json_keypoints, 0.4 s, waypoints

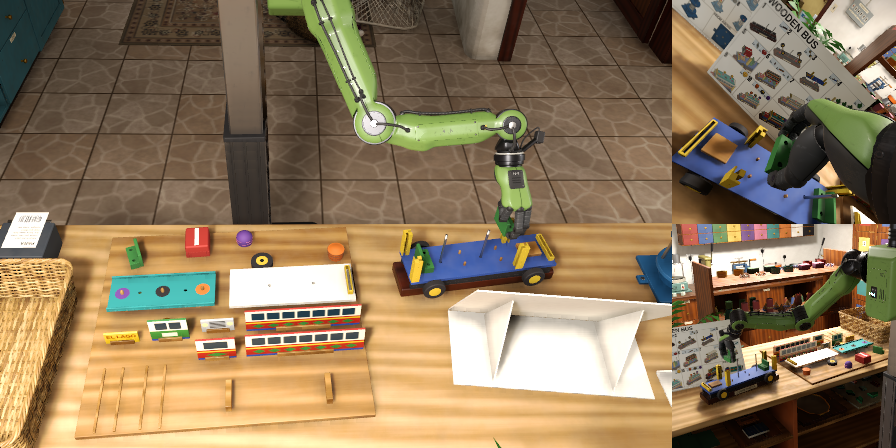R 491 -527 176, -4 1 -100, 12 -99 -2, 53, tips 15 11 124, 24 78 125, 7 79 125, -10 43 56. Base. Camera -5 -1489 1172, 8 69 -72, 100 -7 4
{"arm": {"points": [495.9, -528.9, 295.6, 486.5, -490.9, 176.4, 495.1, -563.5, 175.0], "thumb": [14.5, 10.5, 124.2], "index": [24.3, 78.3, 125.4], "middle": [6.7, 79.0, 125.0], "ring": [-10.2, 42.9, 56.1]}, "base": [0.0, 0.0, 0.000]}

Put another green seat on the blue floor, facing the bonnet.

{"arm": {"points": [496.5, -529.0, 266.7, 487.9, -498.4, 147.4, 494.8, -556.2, 146.2], "thumb": [15.8, 26.4, 122.4], "index": [23.5, 70.1, 124.4], "middle": [6.4, 71.9, 123.5], "ring": [-10.2, 43.0, 56.1]}}
